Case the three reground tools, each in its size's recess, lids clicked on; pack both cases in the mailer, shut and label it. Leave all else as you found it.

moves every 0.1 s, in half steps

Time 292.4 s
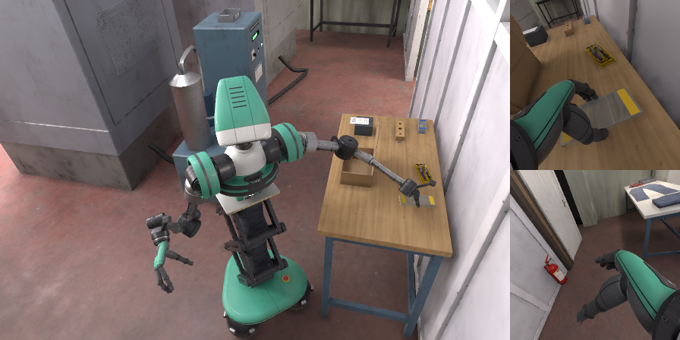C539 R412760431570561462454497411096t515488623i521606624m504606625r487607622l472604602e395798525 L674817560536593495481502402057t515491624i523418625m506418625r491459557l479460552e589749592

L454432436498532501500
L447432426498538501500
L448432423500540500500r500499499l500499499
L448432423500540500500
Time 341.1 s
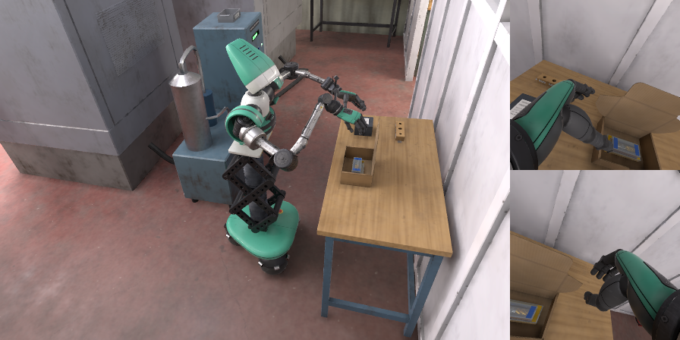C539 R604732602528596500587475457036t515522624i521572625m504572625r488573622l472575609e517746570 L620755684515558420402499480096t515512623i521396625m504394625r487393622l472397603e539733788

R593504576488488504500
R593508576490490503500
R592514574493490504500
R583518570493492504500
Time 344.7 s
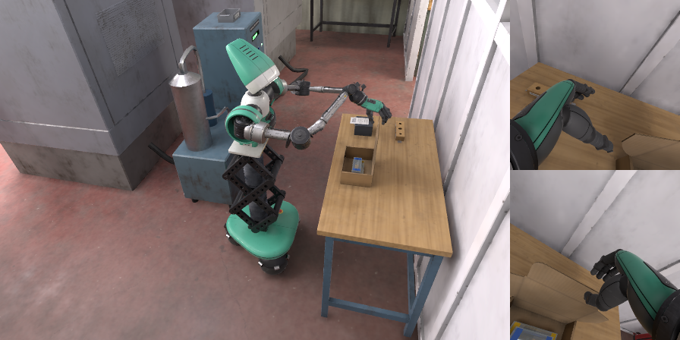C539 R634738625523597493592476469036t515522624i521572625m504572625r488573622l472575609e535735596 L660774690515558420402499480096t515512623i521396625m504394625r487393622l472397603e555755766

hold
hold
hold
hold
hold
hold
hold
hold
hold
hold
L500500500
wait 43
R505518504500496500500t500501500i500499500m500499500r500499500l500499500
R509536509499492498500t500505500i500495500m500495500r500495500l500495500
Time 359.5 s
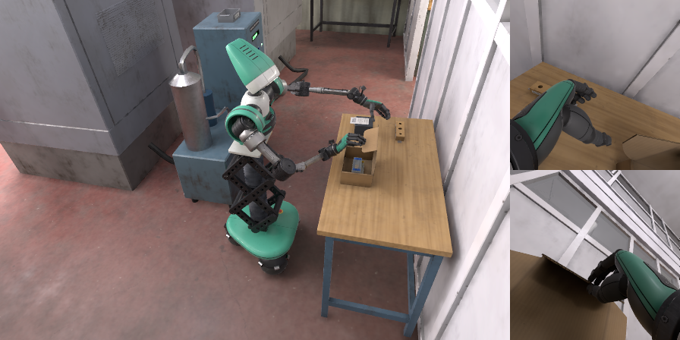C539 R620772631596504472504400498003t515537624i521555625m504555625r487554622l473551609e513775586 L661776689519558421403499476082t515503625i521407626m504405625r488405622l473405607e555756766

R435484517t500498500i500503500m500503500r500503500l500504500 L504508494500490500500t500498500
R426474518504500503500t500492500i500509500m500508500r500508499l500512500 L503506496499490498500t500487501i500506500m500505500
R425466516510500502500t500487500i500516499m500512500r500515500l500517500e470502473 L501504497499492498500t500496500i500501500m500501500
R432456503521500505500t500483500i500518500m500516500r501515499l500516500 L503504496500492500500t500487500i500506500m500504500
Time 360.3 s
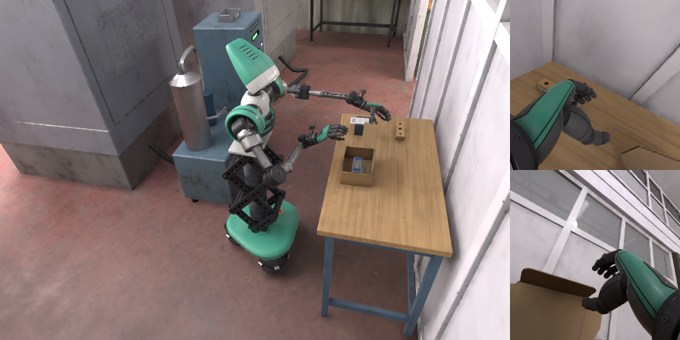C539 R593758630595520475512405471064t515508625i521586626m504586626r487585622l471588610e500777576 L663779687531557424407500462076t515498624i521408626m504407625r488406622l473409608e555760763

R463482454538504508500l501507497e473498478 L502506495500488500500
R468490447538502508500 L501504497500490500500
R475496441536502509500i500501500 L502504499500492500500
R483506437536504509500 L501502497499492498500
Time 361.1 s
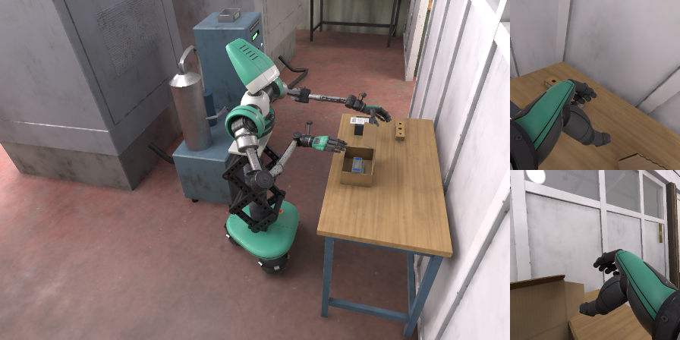C539 R586760605590542489521435427078t515500624i521593626m504593626r488594622l473591608e483773564 L664781687542557429414500449077t515499624i521407626m504407625r488406622l473409608e555765759

R530532417534502510500e470476477 L500504496499488498500
R540534417534502510500e480480483 L501502497499490498500
R550534418536504509500e492484488 L502502499499492498500
R562536419534504510500 L500504500500492500500
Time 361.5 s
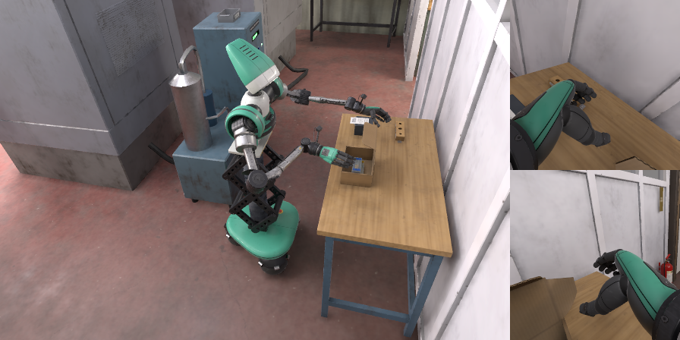C539 R594768588587550500524458412078t515500624i521593626m504593626r488594622l473591608e479768560 L664781686548556432418501443077t515499624i521407626m504407625r488406622l473409608e555767757

R571536423534502510500 L502502499500492500500
R578536429531502509500 L501502497500490500500
R583532433529502508500e547500512 L499502498500490500500
R588528439526502507500e558496517 L499502498499490498500
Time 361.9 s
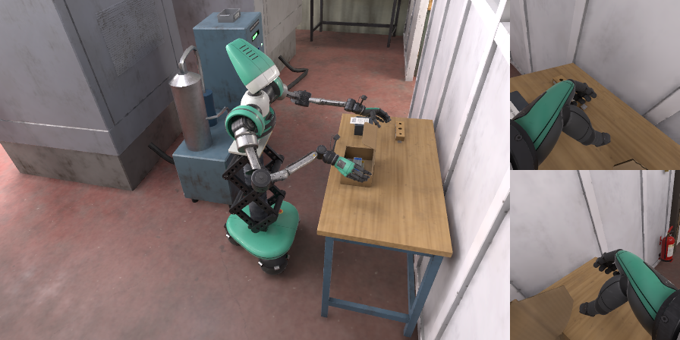C539 R610775573583554511524482405078t515500624i521593626m504593626r488594622l473591608e485768562 L664782686552556436422501437077t515499624i521407626m504407625r488406622l473409608e555768755

R587526447524502508500e565496523 L499502498499490498500
R576520459521500505500e562496525 L499500498500492500500
R559516470515500503500e549494522 L499500498500494500500
R533506485
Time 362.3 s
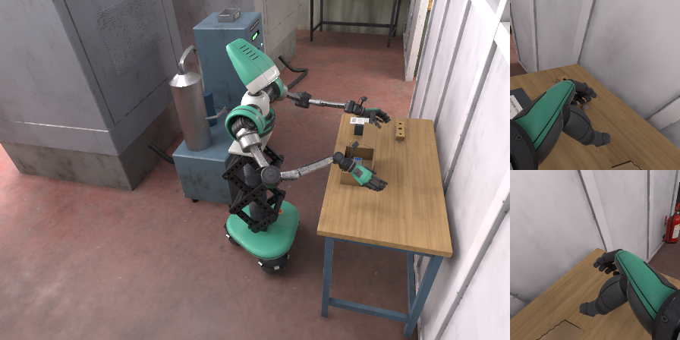C539 R626780564581555519524498403078t515500624i521593626m504593626r488594622l473591608e497767566 L664782686557555439426501433077t515499624i521407626m504407625r488406622l473409608e555770753

R512502496501500502500 L500500500500498500500
hold
hold
hold
hold
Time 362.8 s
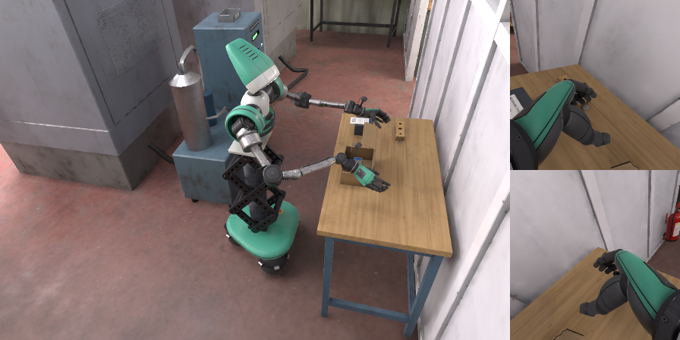C539 R628781564581555520524499403078t515500624i521593626m504593626r488594622l473591608e499767567 L664782686557555439427501432077t515499624i521407626m504407625r488406622l473409608e555770753

hold
R501500502 L498498501
hold
hold
hold
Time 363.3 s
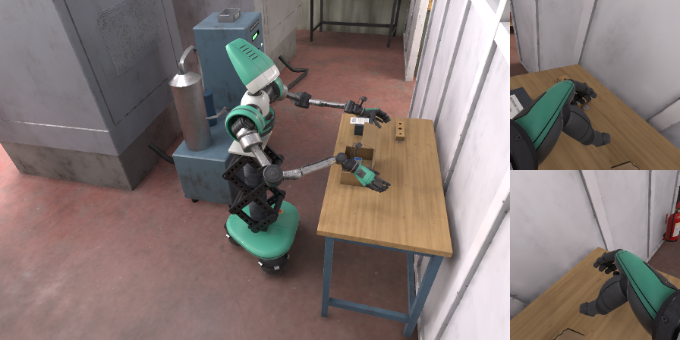C539 R628781564581555520524499403078t515500624i521593626m504593626r488594622l473591608e499767567 L664782686557555439427501432077t515499624i521407626m504407625r488406622l473409608e555770753

R502500521502508504500 L489500479501494502500e506502486
R499502543503514505500 L476502463502486504500e510508470
R482500549502522504500 L458502470500478504500
R459500539501526502500 L445500490499474503500
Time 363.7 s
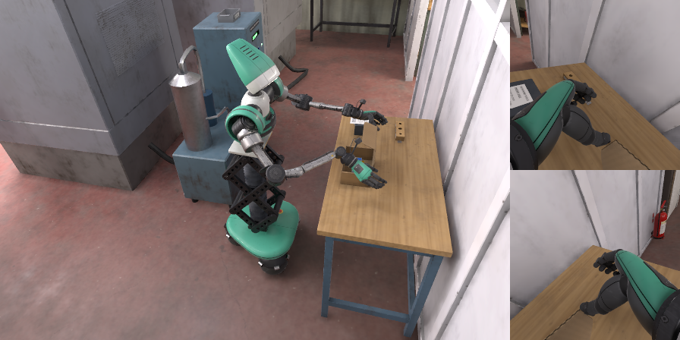C539 R625781570581557510512500401076t514502625i521593626m504593626r488594622l473591608e502769570 L658783681562557447435500424076t515499624i521407626m504407625r488406622l473409608e555772749

R450498539500526500500 L438498498500474500500
R450498543499524498500t501496499 L436500494500476500500
R459500552500520500500t502493499e504514516 L437500483500480500500t501507500
R469500558500516500500t503490499 L441502472500484500500t502510499
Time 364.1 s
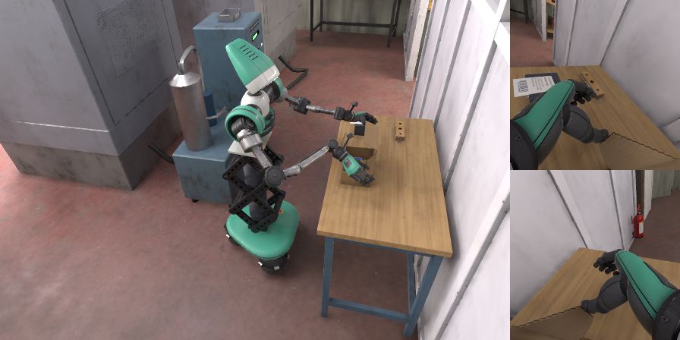C539 R615781578582557497496500400073t515505625i521593626m504593626r488594622l473591608e500773573 L646782680571557458448500414071t515494625i521407626m504407625r488406622l473409608e553776747

R482502561t502490499 L450504460t501511499e499510476
R492502560t501491499 L460504453501500502500t501510499
R503500550501488502500 L475498455501512502500t501508499
R511496539500474500500 L487496462500526500500
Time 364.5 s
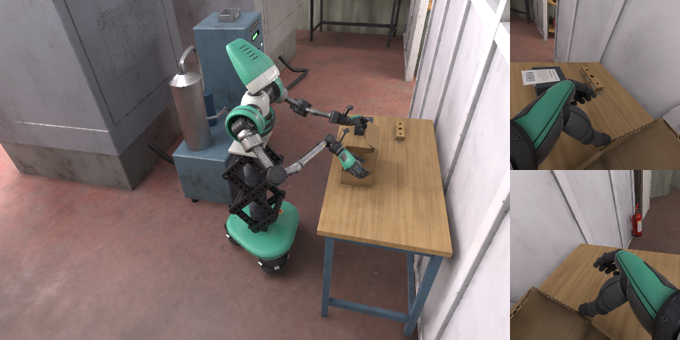C539 R614781589582557500500500400080t516498624i521593626m504593626r488594622l473591608e502775577 L639782672569557455445500416079t515502624i521407626m504407625r488406622l473409608e552778743

R514494524498466501500 L497496472500534500500
R514494515500462500500t500497499 L504494482500538500500t501503499
R514494506500460500500t500498499e476480465 L509494487500540500500
R515494503500460500500e477476464 L512492487500540500500t501502500
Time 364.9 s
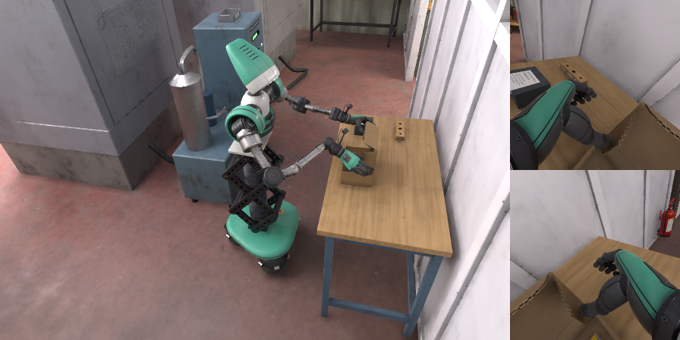C539 R617780593579557522527500404079t515499624i521593626m504593626r488594622l473592608e498773571 L639781667554557438425500434079t515502624i521407626m504407625r488406622l473408608e552776749

R516494501500460500500 L512494489500538500500t501502500
R516494501500462500500t501498500 L512494489500538500500e505472536
R514494502500462500500 L511494490500538500500
R515494503501460502500 L512494492500540500500t501502500
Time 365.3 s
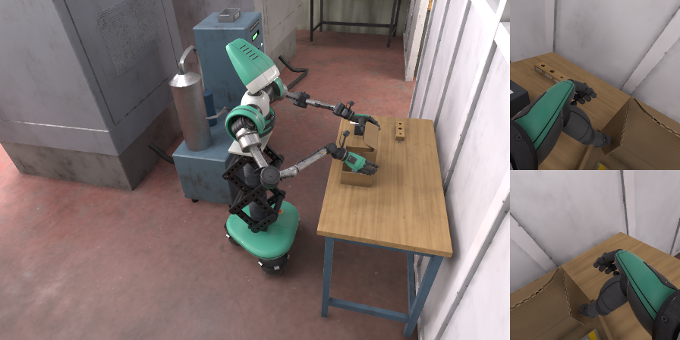C539 R620779594569558543553500415079t514499624i521593626m504593626r488594622l473592608e495768566 L641780664535558426409501458079t515501624i521407626m504407625r488406622l473408608e553770756

R515496503501460502500 L511496490500540500500t501501500
R515494503500462500500t502499500 L510492488500538500500
R513494504500462500500 L507492487501538502500t502500500l499497499
R513494507500462500500 L507494487501538502500
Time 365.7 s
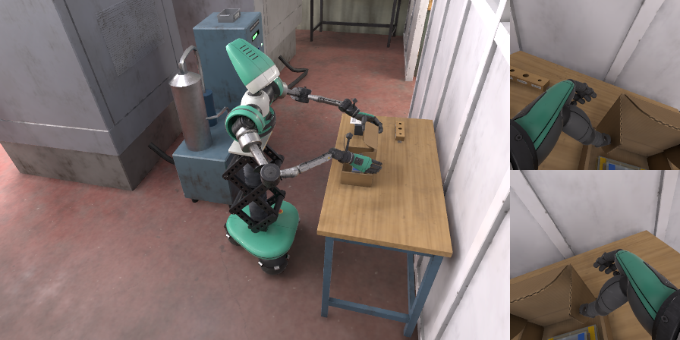C539 R623778596556558559572500431079t514499624i521593626m504593626r488594622l473592608e496762562 L642779662515558420402500482079t515501624i521407626m504407625r488406622l473408608e555764759

R511494508500462500500 L506494486500538500500t502500500
R512494510501462502500t502500501 L506494486500538500500
R512494510501462502500 L504494487500538500500t502500500
R513494512502462499500 L504494487500538500500
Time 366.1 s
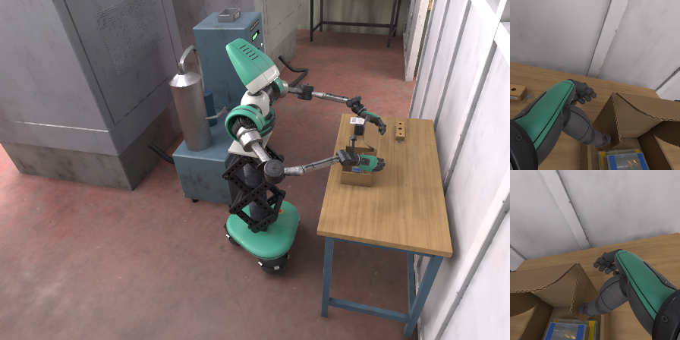C539 R625777598538558572588501453079t515499625i521593626m504593626r488594622l473592608e501757562 L643778659492558419400500510078t515501624i521407626m504407625r488406622l472405607e560758757

R511494512502462499500t502501500 L503494485500538500500t502499500
R509494513500460500500 L501494484500538500500
R508494516500460500500 L498494483500538500500
R508494516500462500500 L498494483500538500500
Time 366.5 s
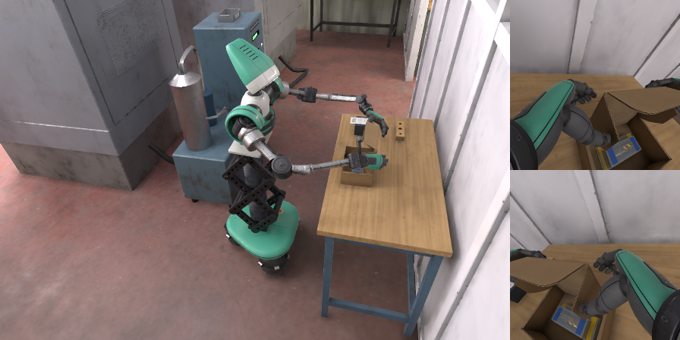C539 R626776601513557581599500484078t515500625i521593626m504593626r488594622l473592608e510757569 L643777655467558425408500540078t515500624i521407626m504407625r488406622l472405607e564758747

R508494516500462500500 L498494483500538500500t501500500
R505494515500466500500t501501500 L498494483500534500500
R503496510500478500500 L497496490500522500500
Lt501499500
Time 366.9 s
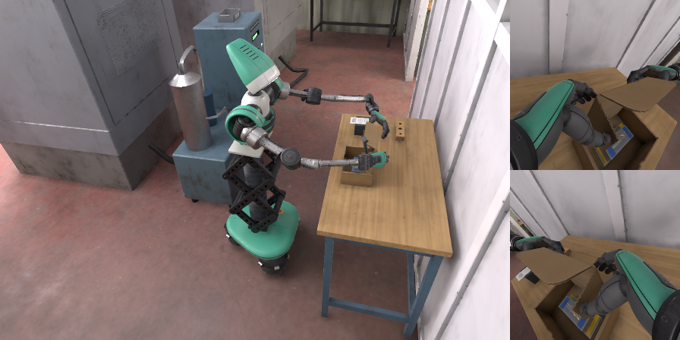C539 R627775603497557582600500504078t515500624i521593626m504593626r488594622l473592608e522752578 L642777653452557433419500558078t515500624i521407626m504407625r488406622l472405607e568754734

hold
R498498501 L497498499
hold
hold
L500500500
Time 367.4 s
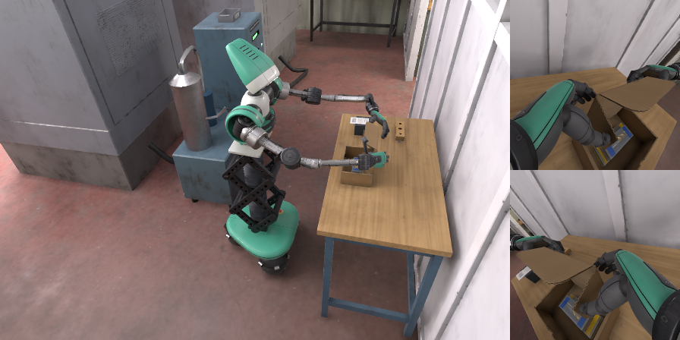C539 R627775603497557582600500504078t515500624i521593626m504593626r488594622l473592608e522752578 L642776653453557433418500558077t515500624i521407626m504407625r488406622l472405607e568754733

R490502498496502493500t501506500i500495500m500495500r500495500l499494501 L491502505499500494500t501493500i500504500m500506500r500505500l500505502
R473508496494502480500t500511500i500489500m500489500r500489500l499494501 L473508514496498484500t501487500i500509500m500511500r500511500l500510502
R459514499493502472500t500512500i500489500m500488500r500489500l500496500 L458514519492498475500t500487500i500510500m500512500r500512500l500511502
R454516506491500469500t500502500i500500499m500500499r500494500l500500499e425548458 L451516518489500470500t500494500i500509500m500505500r500505500l500505500
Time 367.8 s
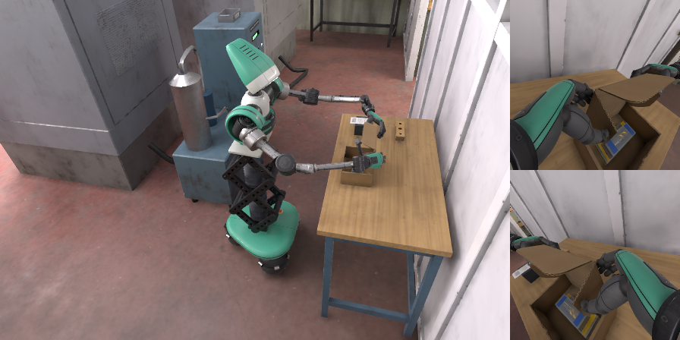C539 R623777603504560580599489503060t515508624i521584626m504584626r488585622l473583611e513758572 L637778655459560431418510557059t515490624i521415626m504417625r488416622l473415610e564760743

R456520511490500467500t500507500i500498500m500499500r500495500l499499498e429542467 L454518515487500466500t500496501i500499500m500504500r500504500l500503500e458542567
R461524511491500464500t501513499i500495500m500497499 L459522512489500465500t501489499i500505499r500503500
R465526511491500464500t501517499i500491500 L463528512489500465500t502475496i500512499m500506499l500502500
R468528512490498467500i500492500m500495500r500497500l500498499 L465532511490502467500t503466492i500519498m500509498
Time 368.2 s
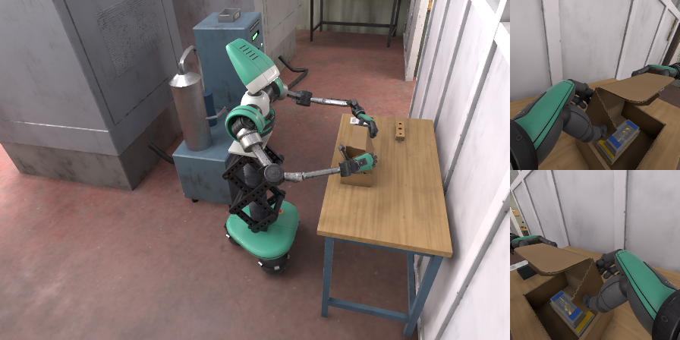C539 R615781605520563575593464504048t515518624i521580625m504581625r488580622l472582609e499767567 L630782658475563426424535555047t515480624i521417625m504419625r488420622l473418609e555768754

R470532511490498467500t501511498i500491499m500494500r500494500l500494500 L466536508490502467500t503476494i499515499m500507498
R473534509492500466500t501506499m500494500r500492500l500493500 L469538509489500465500t502488497i499516498m500511499r500504500l500504500
R476534510492500466500t501503500m500495500r500493500l500493500 L473540509489500465500t500502502i499511499m500508500r500510500l500510500
R480534510491500469500t501500500r500495500l500495500 L477542507490500467500t500506503i500508499r500512500l500511500
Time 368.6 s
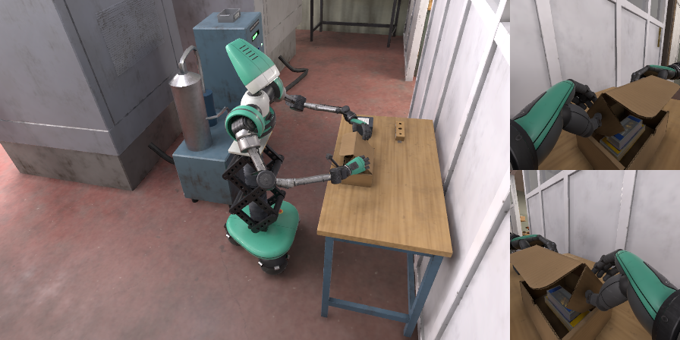C539 R610787606533562571584446508034t514525623i521573625m504575625r488573622l472575609e490777570 L624788659489562422434554552019t515461620i521426625m504427624r488422622l472421609e546778757

R486528507494500476500t501494501i500505501m500504501r500508500l500507500 L483534506493500477500t500507503i500503500m500504500
R493514504498500487500t501490501i500507501m500506500r500509500 L492522502t500507502i500499500m500501500
R499504503t502489501i500507501l500508500 Lt501508501i500498500
Rt502490500 L499504498500500500500t501504501i500501500m500503500r500503500l500504500
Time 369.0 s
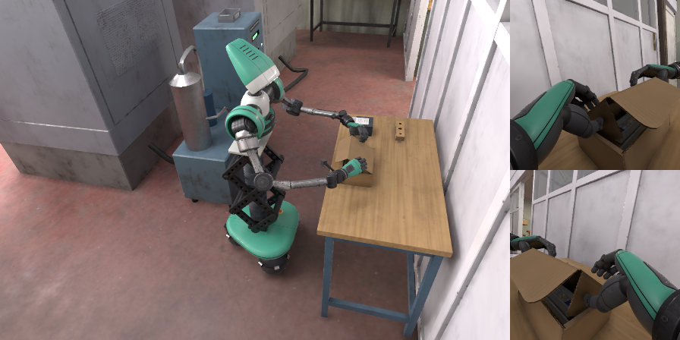C539 R607791607543559569575435510048t514516624i521578625m504579625r488579622l472581609e487782574 L622793660497559420443565550026t514470623i521428625m504429625r488433622l472430609e541783756

L499502498
Lt501501501r500501500
Rt502499500 L500500500r500501500
Rt503500501
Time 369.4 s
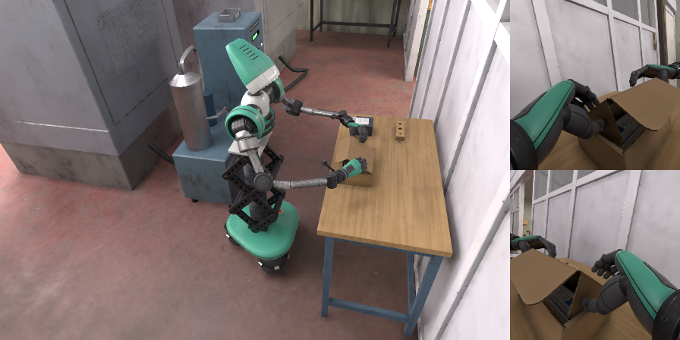C539 R607792607542559569575435510055t514510624i521579626m504579625r488580622l472582609e487782574 L622793660498559420443565550027t514473624i521430625m504431625r488434622l472434609e541783755

Rt503501501
Rt503502501
Rt502503500
R499496494501500502500t502504500 L503496505502500504500i500499500m500501500l500499500
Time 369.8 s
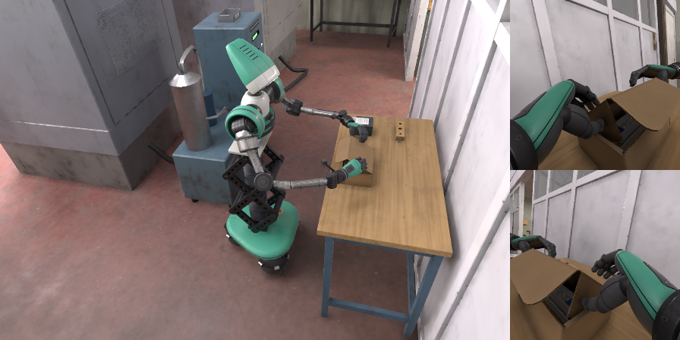C539 R607792607542559569575435510054t515511625i521579626m504579625r488580622l472582609e487782574 L622793660498560420443565550027t514473624i521430625m504431625r488434622l472434609e541783756

R500484473504500512500 L513486520505500513500t502505500i500496500m500497500r500495500l500494501
R501472453506500521500t502504500 L526474538506500524500t501512500i500491500m500491500r500488500l500486500
R500464435508500529500t500502500 L539466554506500530500t501515500i500489500m500489499r500488500l500486500
R501466428509502531500t499500500 L542458560510498533500i500492500r500488499l501488499
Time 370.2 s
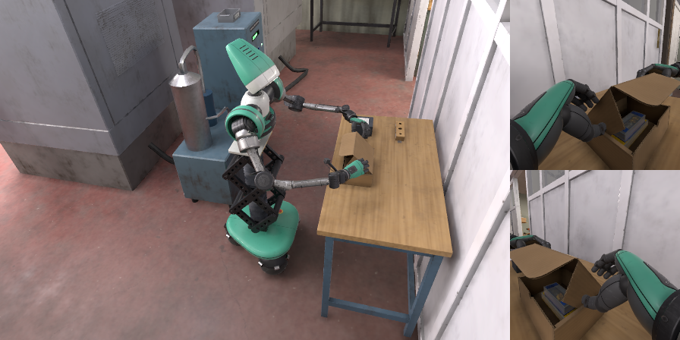C539 R607788600536561571582443508050t517515625i521579626m504579625r488580622l472582609e489776568 L625790666490561422436556552041t515480624i521423625m504425626r488426622l472424610e545777759

R500472430507502528500 L536448553514494531500m500495500l500493499
R496482444505500518500 L524436535518490527500i500499500
R497488468502500508500t499500500 L507422505521486523500l500499500
L494414479523482519500
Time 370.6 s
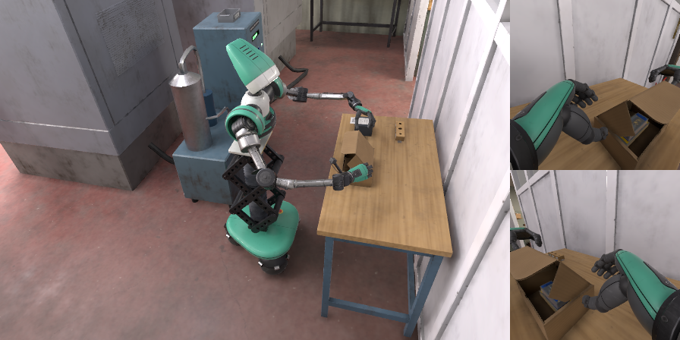C539 R607783587525563574590457505050t516514625i521579626m504579625r488580622l472582609e492769565 L632776675480567429422532553056t515489624i521418625m504418625r488417621l472415609e552764765

L486414460523480519500
L484416450523480519500e537434490
L481422440524480521500
L477428429524480521500
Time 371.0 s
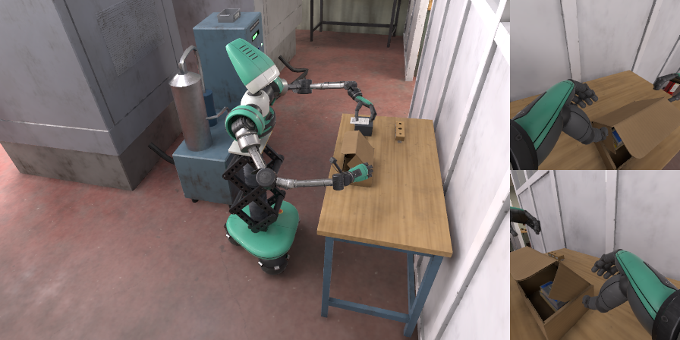C539 R607783587525563574590457505050t515515625i521579626m504579625r488580622l472582609e492769565 L629761667479575437412514546056t515489624i521418625m504418625r488417621l473415609e559750763

L475440416524480521500
L471450407523482519500
L468468402520482517500
L470486405516486514500
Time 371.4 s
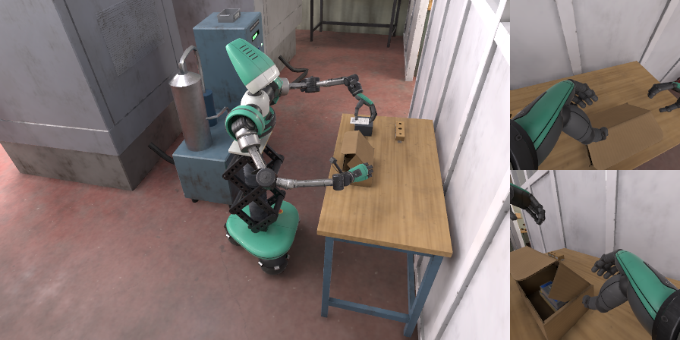C539 R607783587525563574590457505050t515515625i521579626m504579625r488580622l472582609e492769565 L623750649475582448406494534056t515489624i521418625m504418625r488417621l473415609e569742746

L476506427512490510500
L484516452507494505500
L492514479
hold
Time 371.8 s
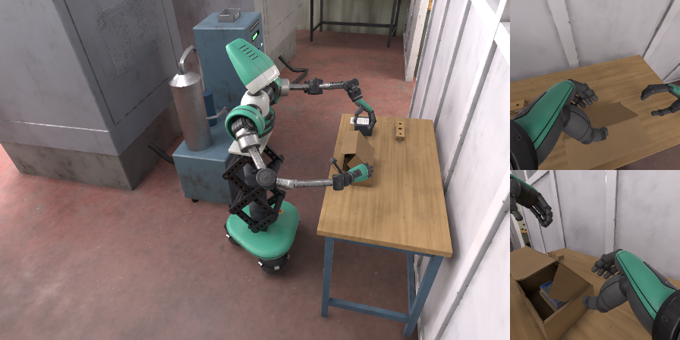C539 R607783587525563574590457505050t515515625i521579626m504579625r488580622l472582609e492769565 L619751635473584453405485527056t515489624i521418625m504418625r488417621l473415609e572740736

L499500503500500500500
hold
hold
hold
L494520501e497504513
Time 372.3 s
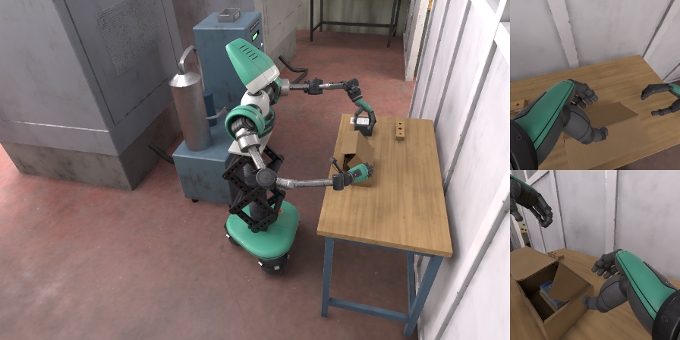C539 R607783587525563574590457505050t515515625i521579626m504579625r488580622l472582609e492769565 L619751636473584453405485527056t515489624i521418625m504418625r488417621l473415609e572740736

L487542505500502500500
L483554506
L482554505499502498500
L483554506499502498500
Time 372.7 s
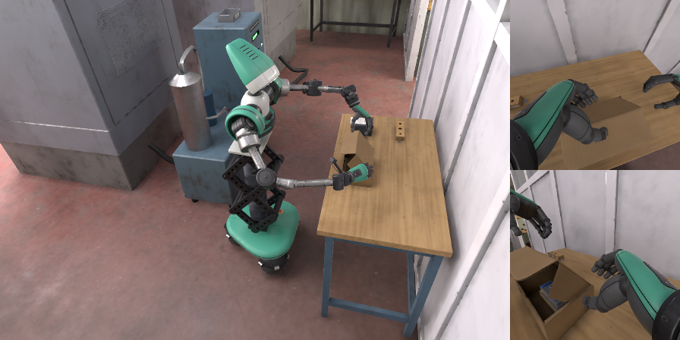C539 R607783587525563574590457505050t515515625i521579626m504579625r488580622l472582609e492769565 L616762636473584453405486528056t515489624i521418625m504418625r488417621l473415609e570744740

L480554506498502496500
L478552509496502488500
L473550509494500480500
L473546509491500473500
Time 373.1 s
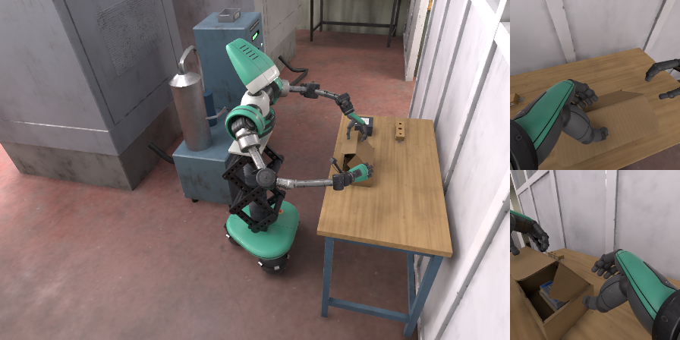C539 R607783587525563574590457505050t515515625i521579626m504579625r488580622l472582609e492769565 L611773638480585451405494529056t515489624i521418625m504418625r488417621l473415609e567751747

L475540508491500469500
L480538506490500467500
L488538504490500467500r500500501e475528531
L500544500489500470500e477530521
